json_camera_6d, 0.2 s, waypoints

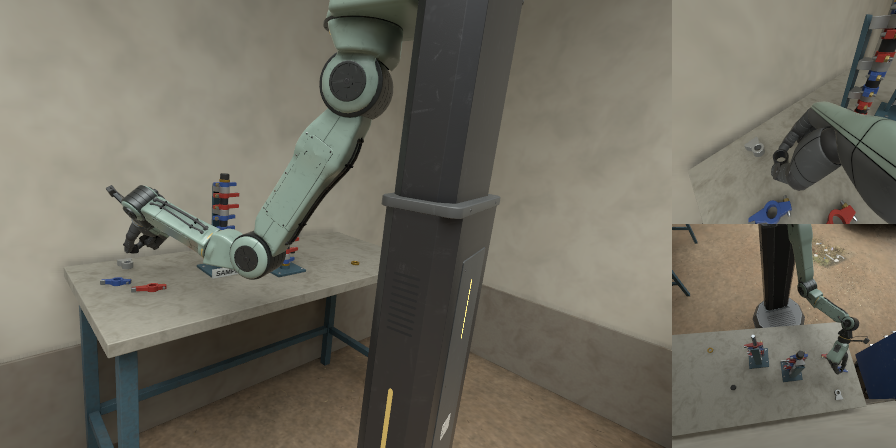R -603 67 1131, -65 67 35, 33 -17 93, 9, tips 19 36 148, 22 76 150, 8 54 76, -13 52 67. Base. Camera 1205, 9 -97 -21
{"arm": {"position": [-0.603, 0.067, 1.131], "rotation": [-0.682, -0.722, 0.112, 0.331, -0.168, 0.928], "gripper": 0.009, "thumb": [0.019, 0.036, 0.148], "index": [0.022, 0.076, 0.150], "middle": [0.008, 0.054, 0.076], "ring": [-0.013, 0.052, 0.067]}, "base": [0.000, 0.000, 0.000]}

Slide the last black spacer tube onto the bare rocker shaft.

{"arm": {"position": [-0.555, 0.049, 1.124], "rotation": [-0.684, -0.721, 0.110, 0.328, -0.170, 0.929], "gripper": 0.000, "thumb": [0.021, 0.052, 0.144], "index": [0.024, 0.061, 0.145], "middle": [0.008, 0.054, 0.076], "ring": [-0.013, 0.052, 0.067]}, "base": [0.000, 0.000, 0.000]}
